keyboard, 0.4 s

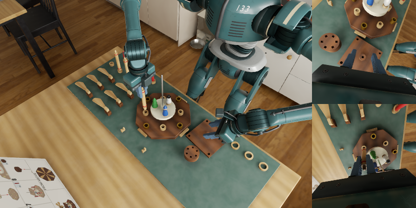R -83 672 570, 0 100 1, 71 -1 70, 14. L 170 763 452, -53 79 32, 50 -2 87, 46. Base. Camera 833, -4 79 61, 100 5 0

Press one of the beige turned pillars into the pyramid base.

R> d2 f3 s3 x13
